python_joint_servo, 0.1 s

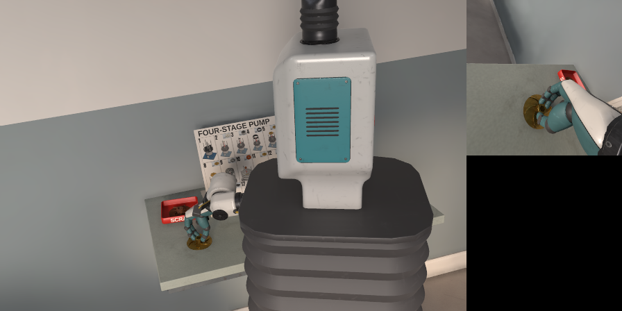R joints -11 10 90 -11 -46 35, 374 -338 22, 0 -1 -100, 90 -43 0, 16, tips 16 34 122, 23 65 124, 6 64 123, -10 40 63, -21 39 56. Torso joints 446. Base. Camera -31 861 880, 20 -88 -43, -98 -18 -9
arm.servo_j([-0.190, 0.178, 1.565, -0.195, -0.809, 0.616])
arm.gripper.move(0.016)
arm.move_thumb(0.016, 0.034, 0.122)
arm.move_index(0.023, 0.065, 0.124)
arm.move_middle(0.006, 0.064, 0.123)
arm.move_ring(-0.010, 0.040, 0.063)
arm.move_little(-0.021, 0.039, 0.056)
torso.move(0.446)
base.move(0.000, 0.000, 0.000)

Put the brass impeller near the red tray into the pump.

arm.servo_j([-0.189, 0.177, 1.564, -0.196, -0.810, 0.616])
arm.gripper.move(0.001)
arm.move_thumb(0.016, 0.041, 0.121)
arm.move_index(0.023, 0.059, 0.123)
arm.move_middle(0.006, 0.060, 0.123)
arm.move_ring(-0.010, 0.040, 0.060)
arm.move_little(-0.020, 0.039, 0.054)
